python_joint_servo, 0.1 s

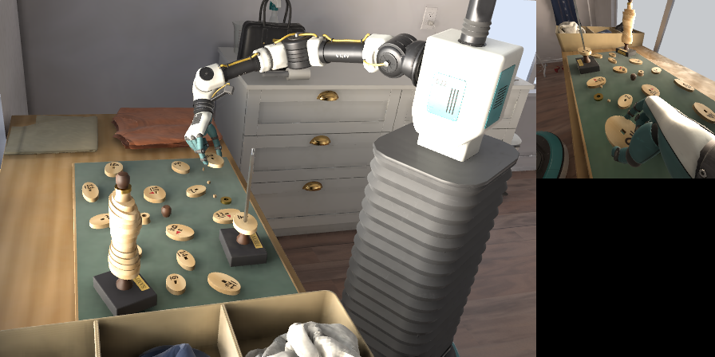R joints -10 79 68 133 -64 -44, 344 -553 71, -11 49 -86, 98 22 0, 36, tips 15 12 124, 15 82 126, 7 45 63, -10 42 56, -22 41 51. Torso joints 310. Base. Camera 1396 510 822, -69 -55 -47, -67 74 11
arm.servo_j([-0.171, 1.375, 1.178, 2.330, -1.114, -0.772])
arm.gripper.move(0.036)
arm.move_thumb(0.015, 0.012, 0.124)
arm.move_index(0.015, 0.082, 0.126)
arm.move_middle(0.007, 0.045, 0.063)
arm.move_ring(-0.010, 0.042, 0.056)
arm.move_little(-0.022, 0.041, 0.051)
torso.move(0.310)
base.move(0.000, 0.000, 0.000)

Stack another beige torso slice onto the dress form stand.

arm.servo_j([-0.124, 1.393, 1.353, 2.233, -1.004, -0.544])
arm.gripper.move(0.021)
arm.move_thumb(0.017, 0.039, 0.119)
arm.move_index(0.018, 0.055, 0.120)
arm.move_little(-0.021, 0.041, 0.052)
